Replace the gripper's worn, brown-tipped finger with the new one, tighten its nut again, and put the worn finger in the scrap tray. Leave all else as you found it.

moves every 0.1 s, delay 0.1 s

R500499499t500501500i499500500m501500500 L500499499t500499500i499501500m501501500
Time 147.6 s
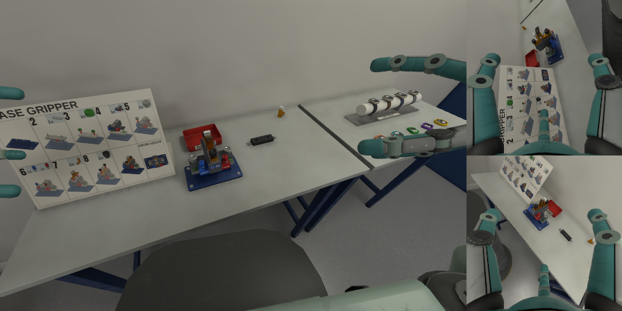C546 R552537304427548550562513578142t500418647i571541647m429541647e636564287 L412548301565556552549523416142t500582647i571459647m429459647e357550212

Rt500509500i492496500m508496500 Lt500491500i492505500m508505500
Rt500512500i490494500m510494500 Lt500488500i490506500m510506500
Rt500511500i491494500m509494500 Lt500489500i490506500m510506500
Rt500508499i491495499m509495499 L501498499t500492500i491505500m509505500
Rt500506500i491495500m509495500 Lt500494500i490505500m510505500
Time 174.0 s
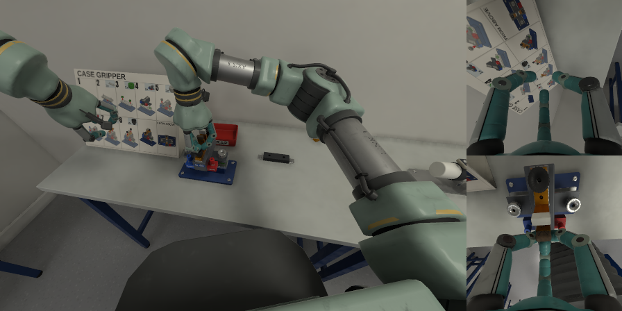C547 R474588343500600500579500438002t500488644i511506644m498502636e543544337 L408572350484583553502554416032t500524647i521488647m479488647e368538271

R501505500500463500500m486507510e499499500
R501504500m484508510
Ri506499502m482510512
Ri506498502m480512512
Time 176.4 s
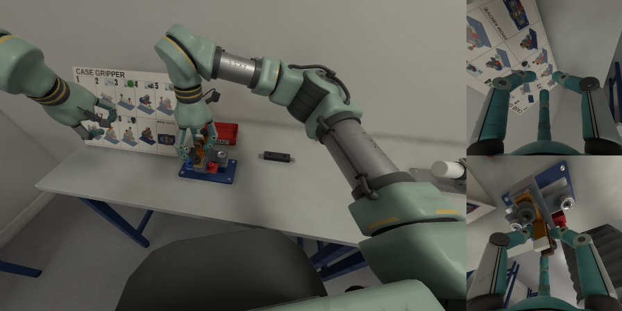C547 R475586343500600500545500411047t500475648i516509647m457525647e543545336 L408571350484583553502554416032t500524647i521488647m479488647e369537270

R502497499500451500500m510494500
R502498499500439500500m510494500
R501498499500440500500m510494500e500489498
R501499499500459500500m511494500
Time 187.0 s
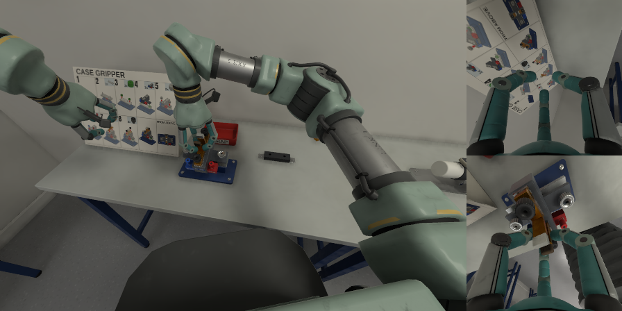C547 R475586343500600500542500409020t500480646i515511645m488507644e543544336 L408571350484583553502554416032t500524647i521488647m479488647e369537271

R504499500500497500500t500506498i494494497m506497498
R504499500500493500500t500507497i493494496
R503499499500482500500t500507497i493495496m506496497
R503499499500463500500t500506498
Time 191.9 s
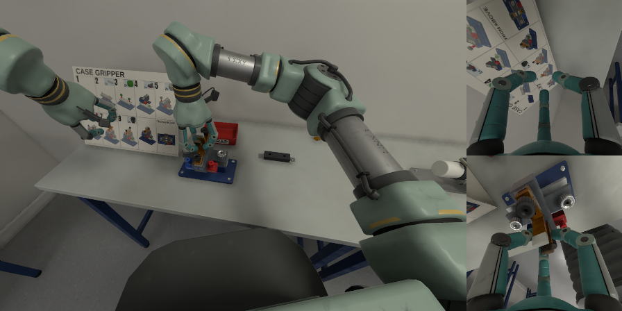C547 R475585343500600500543500410020t500480646i516511645m488506645e543542336 L408571350484583553502554416032t500524647i521488647m479488647e369537270

hold
R503499499i499500499
R503499500500499500500t500501501i501498501m497503502
R503499500500498500500t500502500i499497500m501500500
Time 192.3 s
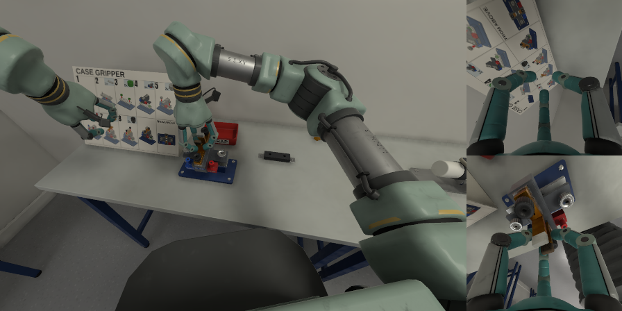C547 R475585343500600500541500409020t500480646i516512645m488506645e543543336 L408571350484583553502554416032t500524647i521488647m479488647e369537271

R503499499500496500500t500505498i495495497m506498497
R503500499500494500500t500507497i491494496m509495496
R503499499500484500500e499501500
R502499500500465500500
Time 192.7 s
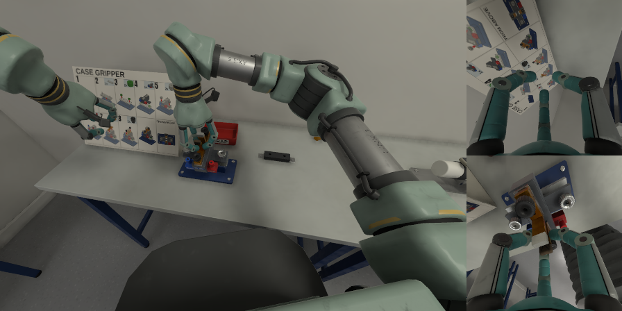C547 R475586343500600500546500411013t500483645i514508644m492505643e543542336 L408571350484583553502554416032t500524647i521488647m479488647e369537271

R502498500500447500500i495497498
R501498499500437500500t500503499i498497499m503499499
R501498498500443500500t500501500i501497500m503499499
R500499498500463501500m505499497
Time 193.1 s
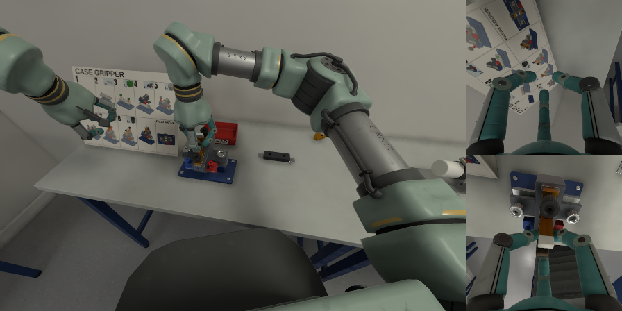C547 R475585343500600500590500456013t500483645i512508644m490505645e544539335 L408571350484583553502554416032t500524647i521488647m479488647e368537270

Ri501498500
R501499500t500504499i498495499m505498498
R501499500500500500500i496493498m505498498
Rt500505498i495492497m506498497
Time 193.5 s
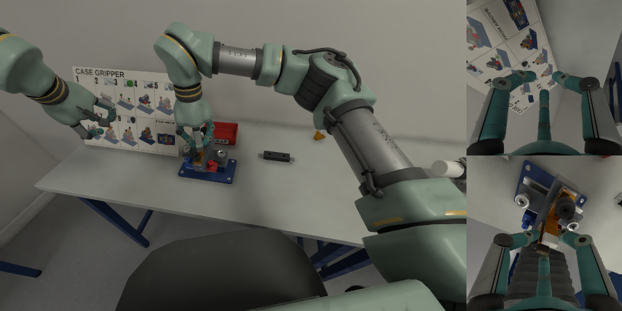C547 R475585343500600500597500477013t500483645i513510645m492504644e544537335 L407571350484583553502554416032t500524647i521488647m479488647e368537271

R500499499500502500500t500503499i497495498m504499498
R500499499500507500500t500500499i500499500m500500499
R500499499500518500500t500498500i502501500m499501500e497508501
R500499499500536500500t500497500i503502500m497501500
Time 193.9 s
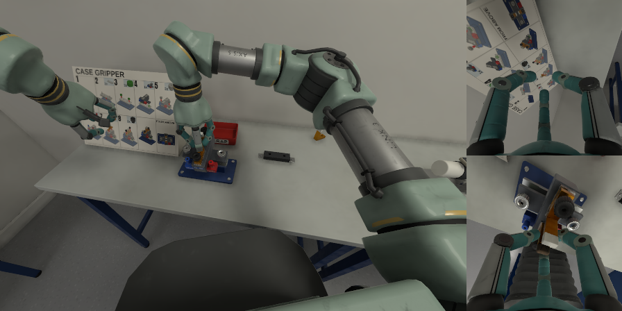C547 R475585343500600500596500472013t500483645i513510645m491505644e544537335 L407571350484583553502554416032t500524647i521488647m479488647e368537271

R501499499500553500500t500497500m498501500
R501499499500563500500t500499500
R502499499500557500500
R501499499500536500500
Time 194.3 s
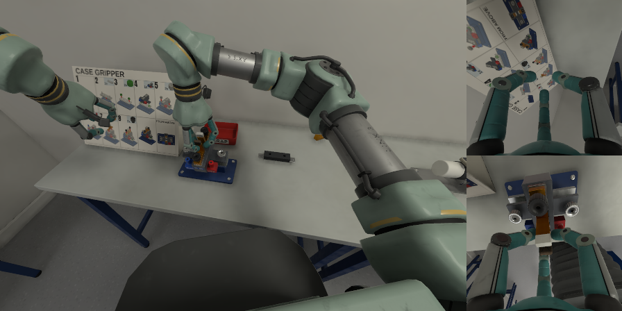C547 R475585343500600500560500420019t500481645i516512645m489506644e544540336 L408571350484583553502554416032t500524647i521488647m479488647e368537270

Ri499499500
R502499499
Ri498499500
hold
Rt500500501i503499501m496503502
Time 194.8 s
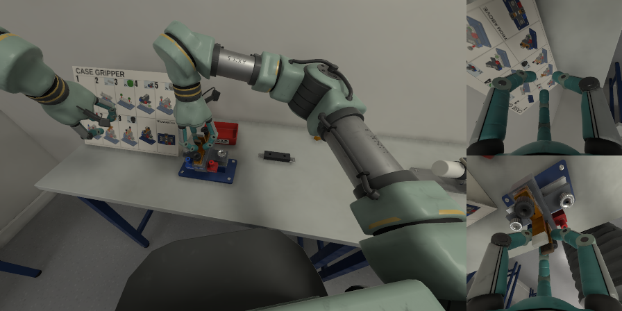C547 R475585343500600499542500409019t500480646i516512645m489506644e543542336 L408571350484583553502554416032t500524647i521488647m479488647e369537271

R503499499501499500500t500502499i499497499m500500501
R503499499501497500500t500505498i495495497m505498498
R503499499500494500500t500507497i492494496m508496496e500502500
R502499499500484500500
R502498499500465500500
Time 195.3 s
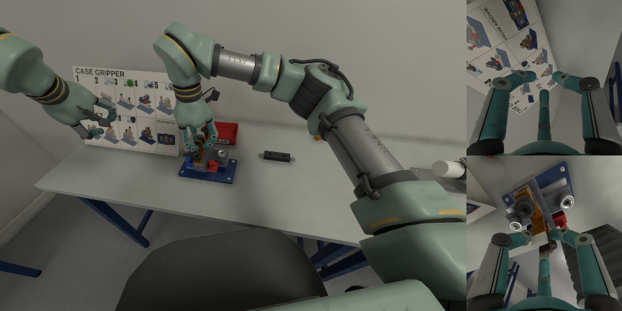C547 R475585343500600500545500411014t500482645i514509644m491505644e544542336 L408571350484583553502554416032t500524647i521488647m479488647e369537271

R501498499500447500500m503498499
R501498499500437500500t500503499i497497499e501488498
R500498499500443500500t500501500i500498500m502499499
R501499498500464500500m505498498
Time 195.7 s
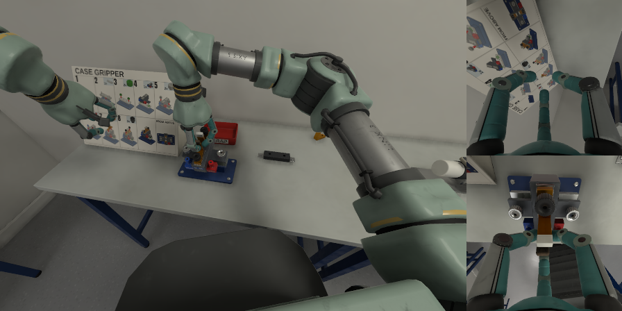C547 R475585343500600500585500447012t500483645i512508644m490505645e544538335 L408570350484583553502554416032t500524647i521488647m479488647e368537270

R501499499500484501500i501498500
Rt500503499i499495499m505498498
Rt500504498i497494498m505498497
Ri496493498m506498497
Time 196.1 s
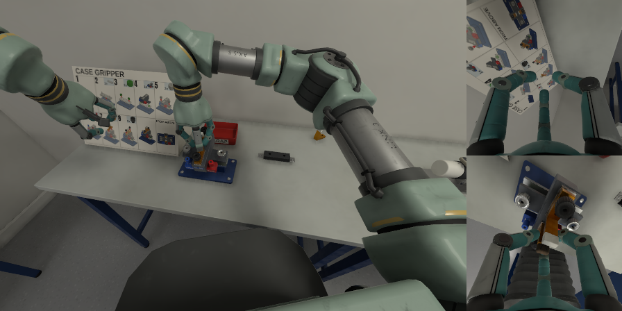C547 R475585343500600500597500477013t500483645i513510645m491504644e544537335 L407570350484583553502554416032t500524647i521488647m479488647e368537271

R500499499500502500500t500503499i498496499m504499498
R500499499500506500500t500500501i500499500m501500500
R500499499500518500500t500498500i501501500m499501500
R501499499500536500500t500497500i503501500m497501500
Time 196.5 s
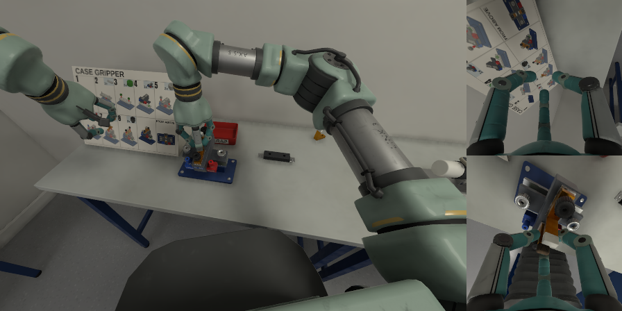C547 R475585343500600500597500476012t500484645i513510645m492505644e544537335 L407570350484583553502554416032t500524647i521488647m479488647e368537271

R501499499500553500500i502501500e497513502
R501499499500563500500t500498500
R501499498500557500500t500501500
R501499498500536500500t500501500
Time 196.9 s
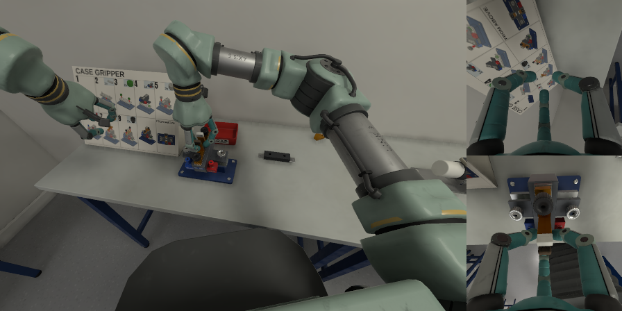C547 R475585343500600500568500427018t500481645i515511645m489506644e544541336 L408571350484583553502554416032t500524647i521488647m479488647e368537270

R502499498500516500500i499500500
hold
hold
hold
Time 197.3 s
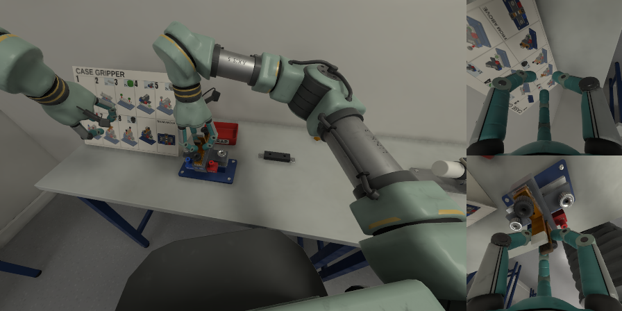C547 R475585343500600500541500409019t500480646i515511645m489506644e543542336 L408571350484583553502554416032t500524647i521488647m479488647e369537270

R503499500500498500500t500501501i502498501m496503502
R503499500500497500500t500502500i499497500m500501501
R502499500500494500500t500505498i495495497m505498498
R502499499500489500500t500507497i492494496m508496496
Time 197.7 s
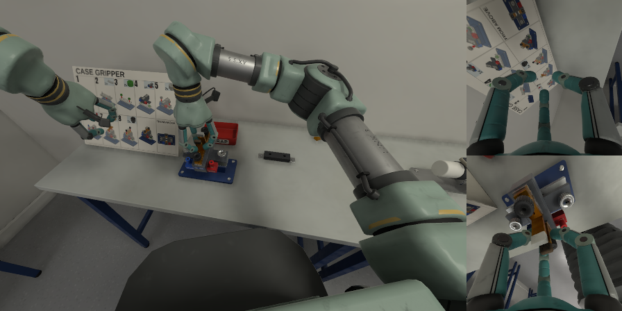C547 R475585343500600500543500410020t500480646i516510646m487507645e543542336 L408571350484583553502554416032t500524647i521488647m479488647e369537271

R502499499500471500500m508496497e501495499
R502498499500452500500m504497498
R501498499500438500500t500503499i496497499m502499500e501489498
R500498499500438500500t500502500i499498500m501499500
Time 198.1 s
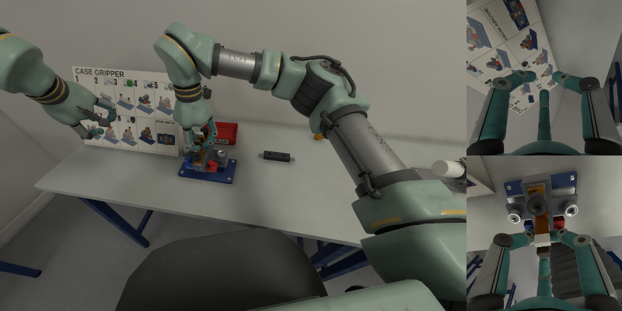C547 R475585343500600500575500434012t500484645i512508644m491505644e544540335 L408571350484583553502554416032t500524647i521488647m479488647e368537270

R500498498500457501500i500498500m504499498
R501499498500479501500m505498497
Rt500502499i499495499m505498497
R501499500500499500500t500502499i497493498
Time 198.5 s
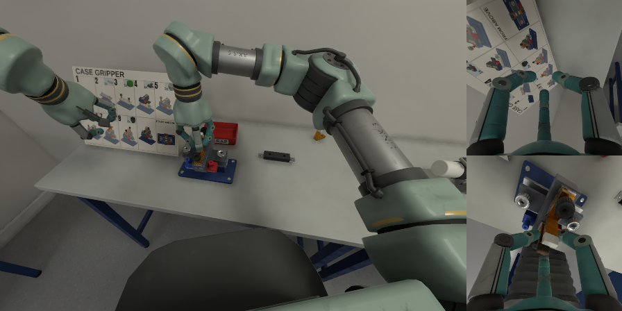C547 R475585343500600500597500477013t500484645i513510645m491505644e544537335 L407571350484583553502554416032t500524647i521488647m479488647e368537271

Rt500503498i496493497m505498497
Rt500504498i496492497m506498497
Rt500503499i497495498m505499498
R500499499500504500500t500501500i499498500m502500500
R500499499500511500500t500499500i501500500m499500500
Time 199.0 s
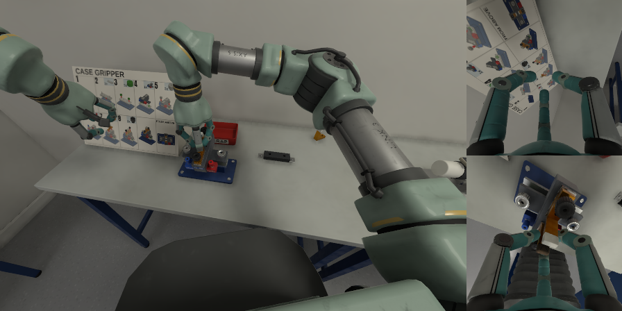C547 R475585343500600500597500477012t500484645i512510645m491504644e544537335 L407571350484583553502554416032t500524647i521488647m479488647e368537270

R500499499500529500500t500498500i502501500m498501500
R501499499500547500500t500496500i503501500m497501500
R501499499500560500500t500497500e498515502
R502499498500562500500t500499500i501501500
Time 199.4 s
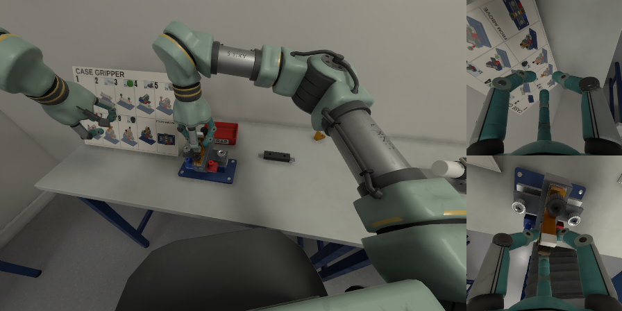C547 R475585343500600500586500449017t500482645i515511645m489505644e544538335 L408571350484583553502554416032t500524647i521488647m479488647e368537270

R502499498500545500500
R502499498500524500500m499501500
Ri499500500
R502499499m499501500
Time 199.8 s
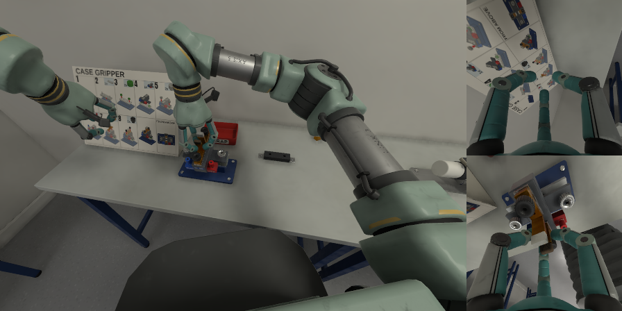C547 R475585343500600500544500410020t500480646i516511645m488506644e543542336 L408571350484583553502554416032t500524647i521488647m479488647e368537270

hold
Rt500502501i500498501m498502502
R503499500501499500500t500501500i500498500m499501501
R503499500501497500500t500504499i496495498m504498499
R503499500500494500500t500506497i493494496m508496496
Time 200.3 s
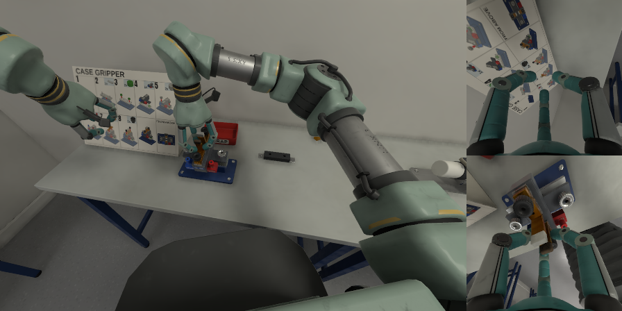C547 R475585343500600500542500409021t500480646i516510646m486508646e543542336 L408571350484583553502554416032t500524647i521488647m479488647e369537271

R502499499500489500500
R502498499500473500500t500506498i493495497m506497498
R501498499500454500500m503498499e499494499
R501498499500440500500t500503499i496497498m501499500
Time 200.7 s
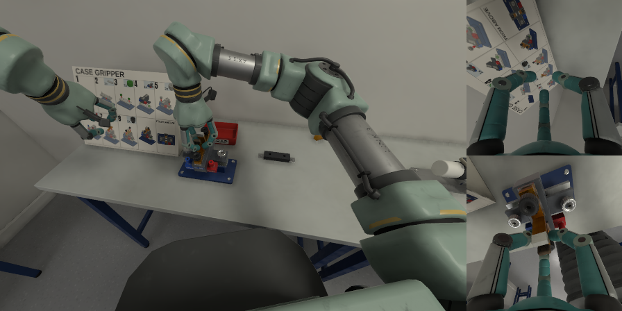C547 R475585343500600500560500420011t500483645i512508644m492505643e543541336 L408571350484583553502554416032t500524647i521488647m479488647e368537270

R500499499500437500500i499498499
R500498498500454500500i499496499m505498497
R501499498t500502499i500498500m506498497
R501499499500493501500i500495499
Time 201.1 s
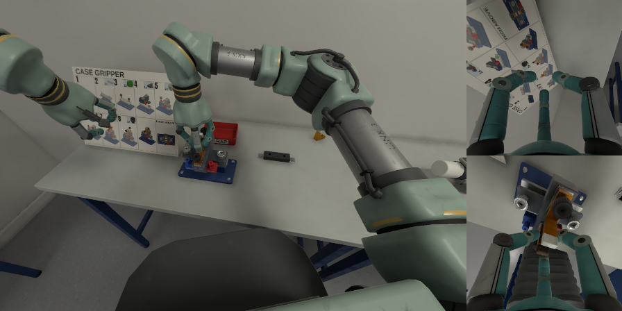C547 R475585343501600500597499475013t500484645i512510644m490505644e544537335 L407571350484583553502554416032t500524647i521488647m479488647e368537270

Rt500503499i498494498m505498497
Rt500504499i496493498m506498497
R501499499500501500500t500503499i497494498m505498498
R500499499500505500500t500501499i499498499m502499499
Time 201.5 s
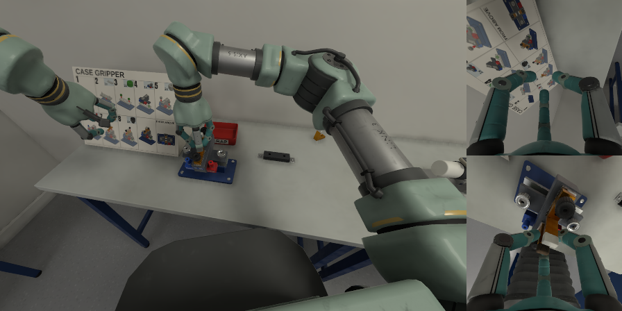C547 R475585343500600500597500477012t500484645i512510645m491505644e544537335 L407571350484583553502554416032t500524647i521488647m479488647e368537271

R500499499500512500500t500499500i501500500m499500500
R500499499500529500500t500497500i502501500m498501500
R501499499500547500500i502501500m498501500
R502499499500560500500e496514502
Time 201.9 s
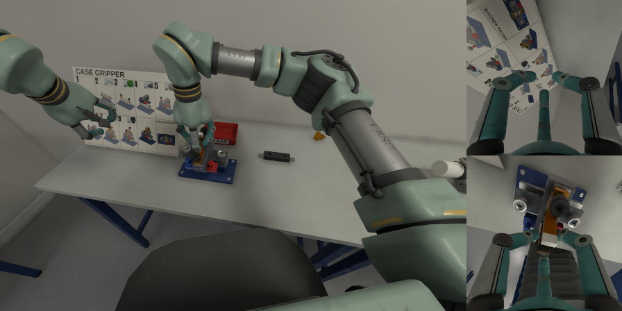C547 R475585343500600500590500456016t500482645i514510645m490505644e544538335 L407571350484583553502554416032t500524647i521488647m479488647e368537270

R502499499500562500500t500501500m499501500
R501499499500545500500t500501500
R501498499500523500500
R502498499500507500500
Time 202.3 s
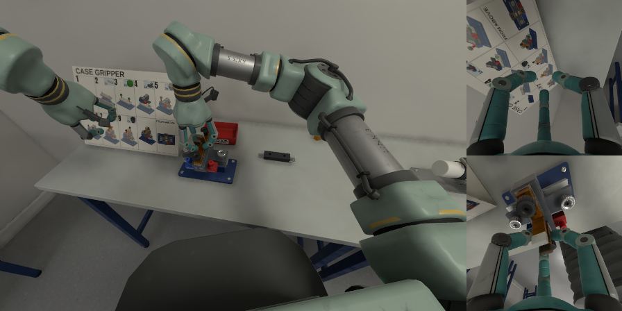C547 R475585343500600500547500412018t500481645i515511645m489506644e543542336 L408571350484583553502554416032t500524647i521488647m479488647e368537270

R503499499
hold
Rt500501501i504500502m496503503
R502499499500499500500t500501500i501498500m499501501
R502499499500498500500t500504498i496495498m504498498
